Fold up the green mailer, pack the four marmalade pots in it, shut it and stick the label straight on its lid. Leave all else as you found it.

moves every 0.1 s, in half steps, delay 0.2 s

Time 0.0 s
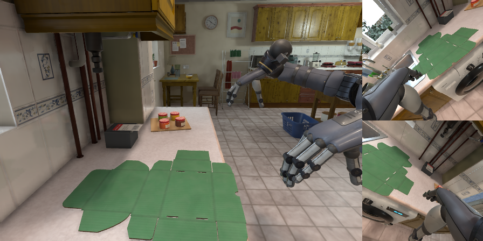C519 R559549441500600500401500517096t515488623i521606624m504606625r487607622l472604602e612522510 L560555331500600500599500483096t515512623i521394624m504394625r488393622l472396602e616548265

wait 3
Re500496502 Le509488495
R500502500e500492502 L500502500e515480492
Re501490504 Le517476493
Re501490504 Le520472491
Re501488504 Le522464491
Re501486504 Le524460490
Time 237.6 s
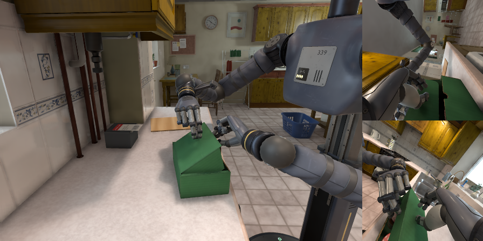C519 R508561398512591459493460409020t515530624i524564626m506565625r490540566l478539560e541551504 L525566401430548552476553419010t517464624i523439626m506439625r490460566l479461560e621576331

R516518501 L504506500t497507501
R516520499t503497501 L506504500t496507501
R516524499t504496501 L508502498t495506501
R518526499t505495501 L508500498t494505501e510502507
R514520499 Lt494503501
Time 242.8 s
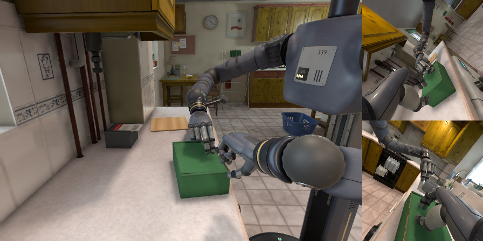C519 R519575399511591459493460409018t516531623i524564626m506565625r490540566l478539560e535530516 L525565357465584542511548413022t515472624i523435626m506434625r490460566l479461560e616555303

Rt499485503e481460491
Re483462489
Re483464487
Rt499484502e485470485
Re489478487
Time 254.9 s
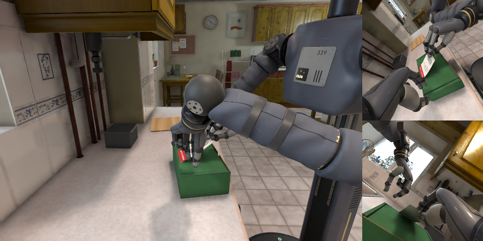C519 R520566399416553486448415489000t515541624i524552625m506552626r490543556l478542551e551566486 L504567369499600503522503402022t515472624i523435626m506434625r490460566l479461560e575541313

R512534503e533520510
R508526502e522512505
R504512500
hold
hold
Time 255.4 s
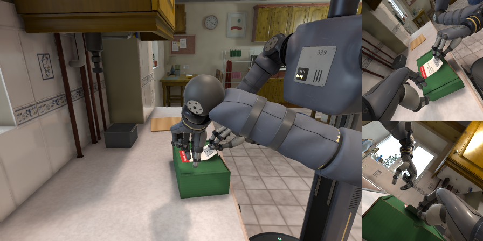C519 R523574399416553486448415489000t515541624i524552625m506552626r490543556l478542551e556570488 L504566369499600503522503402022t515472624i523435626m506434625r490460566l479461560e575541313

hold
hold
hold
R502498500
hold
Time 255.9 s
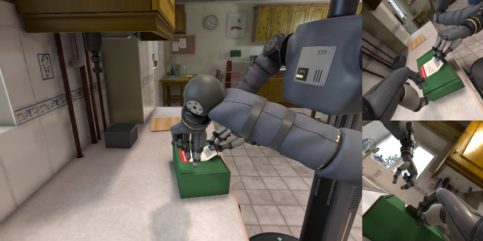C519 R523574399416553486448415489000t515541624i524552625m506552626r490543556l478542551e556570488 L504567369499600503522503402022t515472624i523435626m506434625r490460566l479461560e575541313

hold
R502500500
hold
L500500508
L491504544
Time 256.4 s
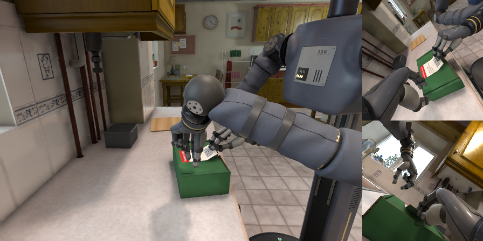C519 R523574399416553486448415489000t515541624i524552625m506552626r490543556l478542551e556570488 L504567369499600503522503402022t515472624i523435626m506434625r490460566l479461560e575541313

L483510583
L482518603
L484524601
L490530570
L496532534
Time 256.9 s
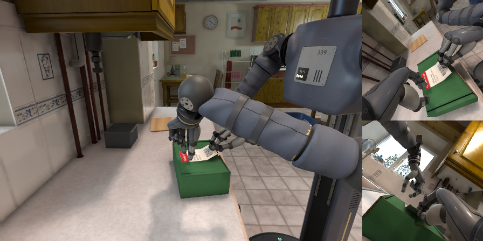C519 R523574399416553486448415489000t515541624i524552625m506552626r490543556l478542551e556570487 L501570387500600503522503402022t515472624i523435626m506434625r490460566l479461560e567543324

Rt500510496i498494498m500496498 L501532510
L502526500
L502516498
L502516500
Lt501501501
